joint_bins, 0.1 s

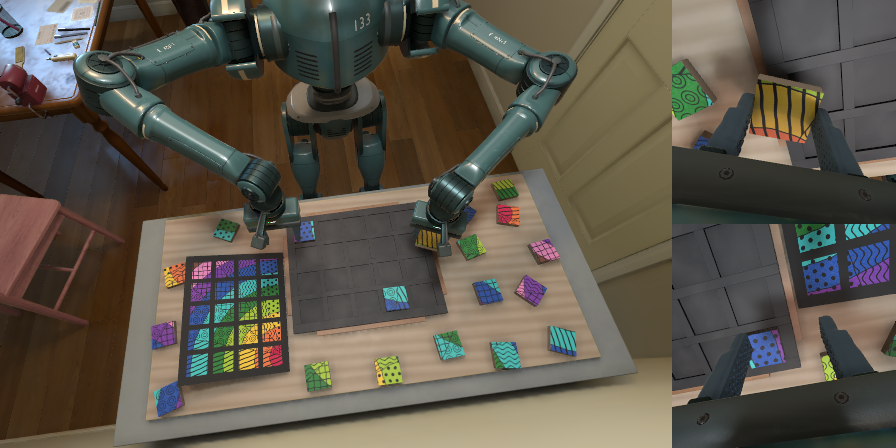R joints 116 38 -123 105 -80 66 60, 477 -177 125, 13 -1 -99, 0 -100 1, 63. L joints 93 36 -102 90 -88 80 28, 507 176 78, 1 2 -100, -43 -90 -2, 53. Torso joints 462. Base. Camera 776 -58 820, -41 1 -91, 12 99 -4

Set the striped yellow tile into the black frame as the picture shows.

132 140 126 133 130 134 120 147 126 124 128 128 126 126 155 112 128 128 128 128
